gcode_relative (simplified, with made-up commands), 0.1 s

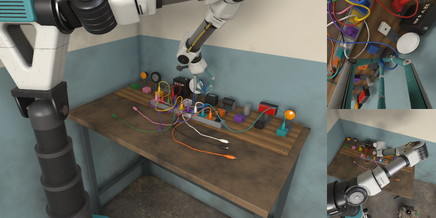R 513 -516 121, 41 -24 -88, 77 -41 48, 7, tips 0 -11 197, 7 5 198, -8 5 198. Base. Camera -655 -488 608, 88 13 -46, 14 -99 -1

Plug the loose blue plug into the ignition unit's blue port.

G91 G1 X-0.4 Y0.9 Z-4.9 A0.5 B0.3 C0.0 S27.5
